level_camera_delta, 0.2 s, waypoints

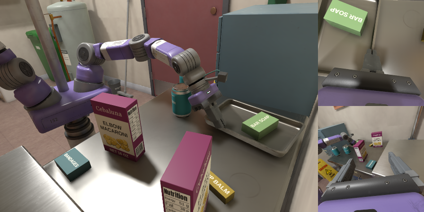R -533 140 414, 97 18 -19, -19 0 -98, 94. L 163 374 514, 43 82 -39, -75 7 -66, 2. Camera 413, -4 50 87, 100 9 0

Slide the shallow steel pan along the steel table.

R500500500 L529498532499503498498
